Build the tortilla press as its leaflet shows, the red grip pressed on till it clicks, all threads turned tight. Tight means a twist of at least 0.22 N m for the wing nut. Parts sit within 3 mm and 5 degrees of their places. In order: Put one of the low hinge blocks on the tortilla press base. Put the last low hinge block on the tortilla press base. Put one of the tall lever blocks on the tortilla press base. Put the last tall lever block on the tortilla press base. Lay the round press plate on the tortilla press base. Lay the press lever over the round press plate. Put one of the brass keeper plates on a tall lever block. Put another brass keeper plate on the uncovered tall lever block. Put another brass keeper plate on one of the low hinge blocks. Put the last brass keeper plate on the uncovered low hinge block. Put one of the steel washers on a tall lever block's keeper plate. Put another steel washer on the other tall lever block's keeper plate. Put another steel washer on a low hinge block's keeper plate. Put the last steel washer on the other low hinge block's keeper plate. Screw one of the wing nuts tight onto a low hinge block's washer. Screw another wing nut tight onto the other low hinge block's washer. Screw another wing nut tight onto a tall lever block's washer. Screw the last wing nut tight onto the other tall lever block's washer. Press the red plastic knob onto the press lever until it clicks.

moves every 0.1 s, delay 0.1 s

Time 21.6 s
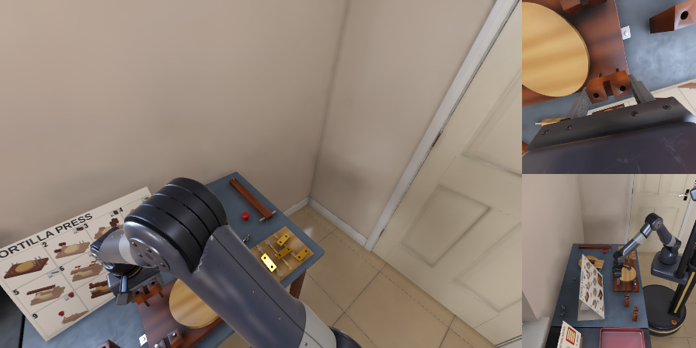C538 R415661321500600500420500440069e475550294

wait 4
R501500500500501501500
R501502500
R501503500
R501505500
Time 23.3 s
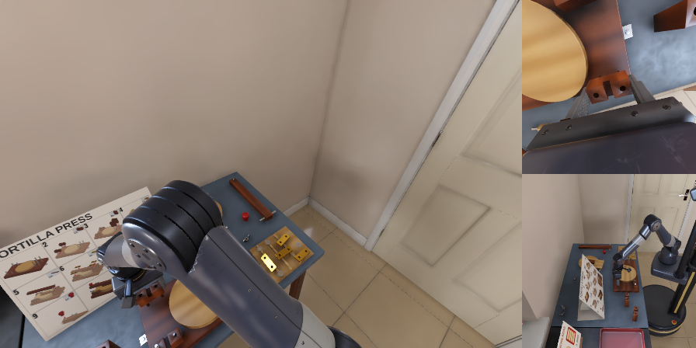C538 R415666322500600500420499440069e473552295

R501514500
R501518500
R501518499
R501514500
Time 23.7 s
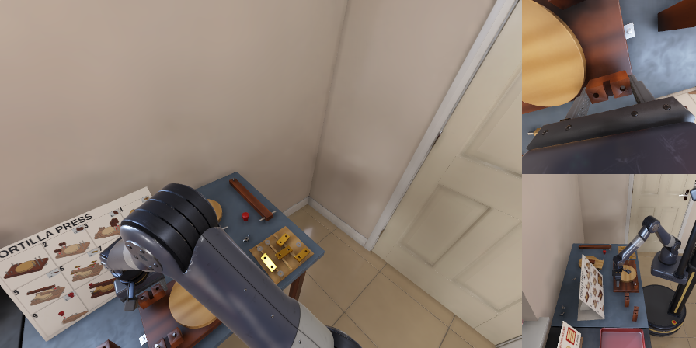C538 R415672322500600500420500440069e471554296

R501508500
R501502500
R501501499500500500513
hold
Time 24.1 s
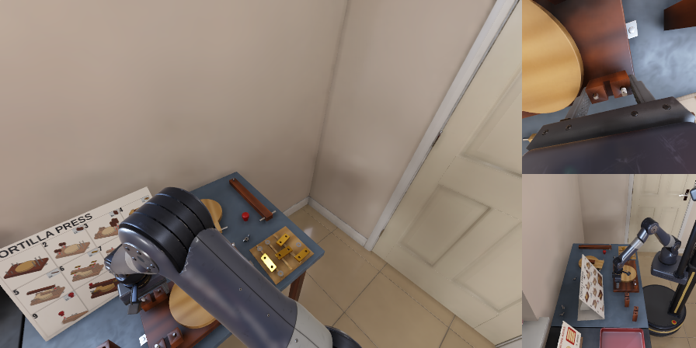C538 R415676322499600500420499440069e469557297

hold
R501499500
hold
hold
R500488498
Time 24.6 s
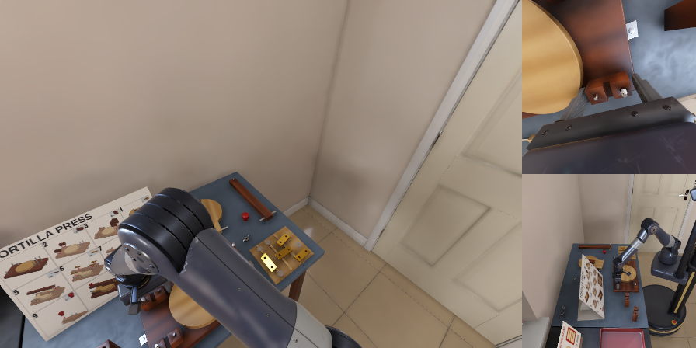C538 R415676322500600500420500440082e468557297

R498477494500500500503
R491471483
R484471470500500500503
R480475462
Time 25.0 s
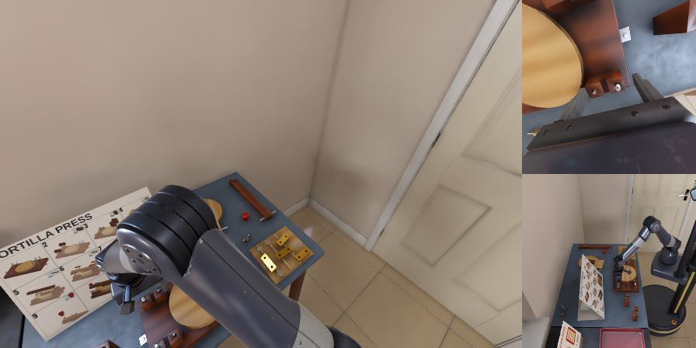C538 R413668318500600500420500440085e471553294

R479482459
R477487456
R476491456
R479495460
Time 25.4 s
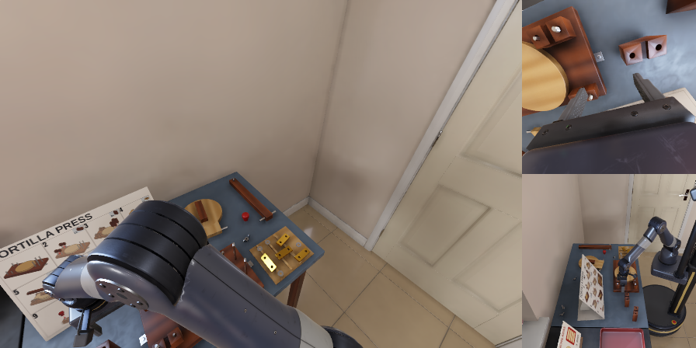C538 R404660301500600500420500440086e470551284

R483498467
R489501478
R494503488
hold
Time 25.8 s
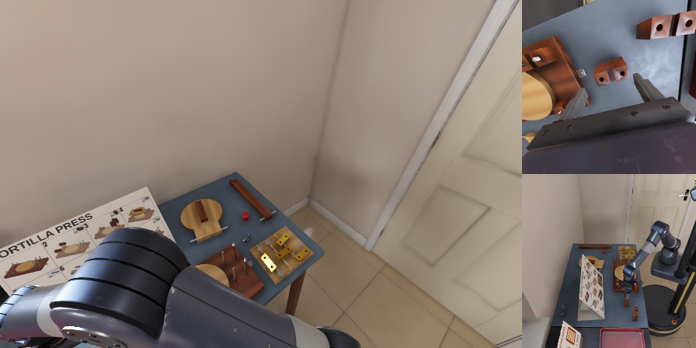C538 R396659286500600500420500440086e466554277

R500500499
hold
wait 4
R501508500501500500500
R502517500
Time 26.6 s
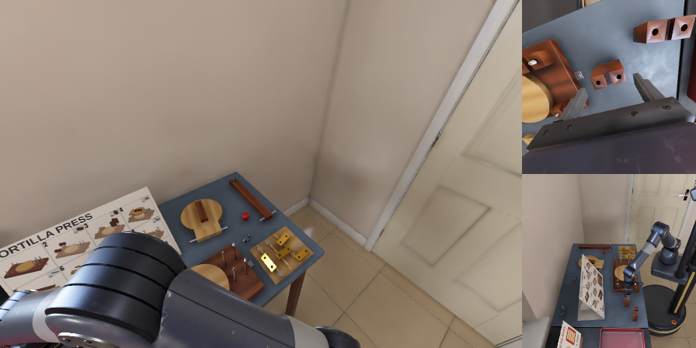C538 R395659285500600500420500440086e465554277

R502522500
R502521501
R501516501
R501509500
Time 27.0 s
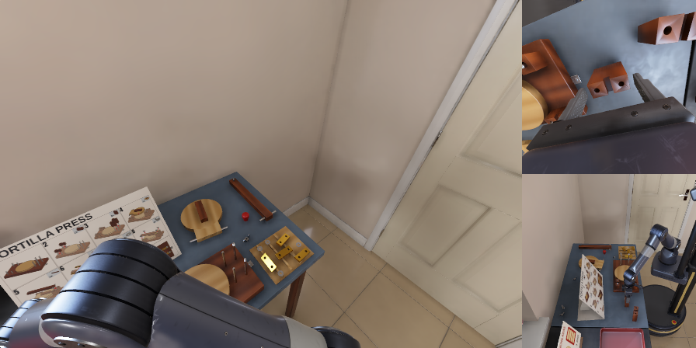C538 R395668285500600501420500440086e462558277

hold
hold
R501499500500500500473
hold
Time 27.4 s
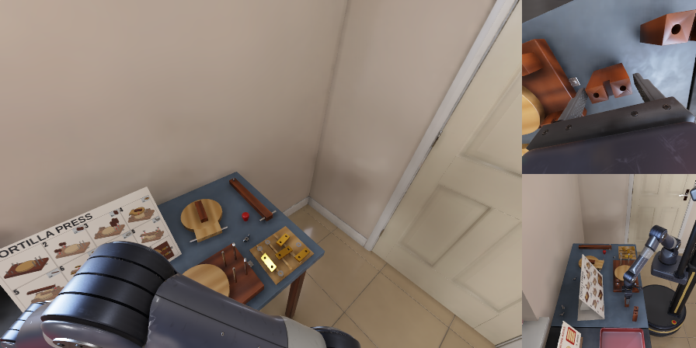C538 R395671285500600501420500440086e461559277

hold
hold
hold
hold
